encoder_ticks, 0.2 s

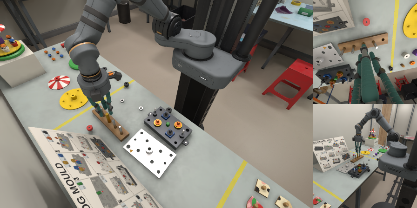R joints 60 -60 39 98 -13 50 -42, 532 -130 104, 0 0 -100, 49 -87 0, 30. Torso joints 768. Base. Camera 694 293 657, -48 -41 -78, -67 74 3
2726,1361,2495,3158,1896,2622,1571,30,768,0,0,2048

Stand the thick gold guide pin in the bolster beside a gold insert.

2730,1352,2514,3167,1905,2586,1586,30,768,0,0,2048
